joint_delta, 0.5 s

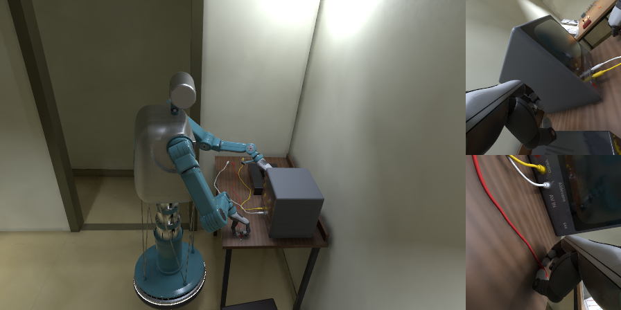R joints 31 48 -80 113 -5 -94 79, 341 -311 0, -10 -46 -88, 97 -23 0, 1, tips 18 35 107, 18 58 108, 7 43 74. L joints 45 4 -34 60 61 -44 -55, 602 -15 113, 30 -26 -92, -39 84 -37, 12, tips 18 -28 107, 18 -66 107, 6 -43 75. Torso joints 365. Base. Camera -92 -1327 1149, 28 81 -51, 96 -27 8

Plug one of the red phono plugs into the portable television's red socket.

R499499499497500502500499t501504498i501495498m500500495 L500500500500500500500501t500501500i500500500m500500500 B500500500
